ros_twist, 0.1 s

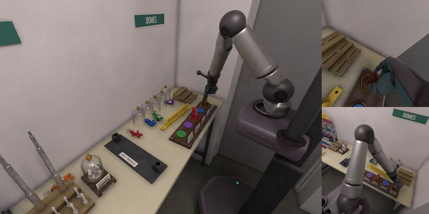R 478 -135 951, 17 12 -98, 21 -97 -8, 22, tips 15 21 124, 15 72 126, 6 44 74, -10 40 65, -22 39 59. Base. Camera -43 797 1499, 62 -57 -54, -68 -73 0

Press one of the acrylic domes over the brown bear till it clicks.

twist: {linear: {x: -0.003, y: -0.002, z: 0.078}, angular: {x: 0.00, y: 0.00, z: 0.00}}
gripper: {position: 0.024}
thumb: {thumb_x: 0.000, thumb_y: 0.000, thumb_z: 0.000}
index: {index_x: 0.000, index_y: 0.000, index_z: 0.000}
middle: {middle_x: 0.000, middle_y: 0.000, middle_z: 0.000}
ring: {ring_x: 0.001, ring_y: -0.004, ring_z: 0.011}
little: {little_x: 0.000, little_y: 0.000, little_z: 0.000}
cmd_vel: {linear: {x: 0.000, y: 0.000}, angular: {z: 0.00}}
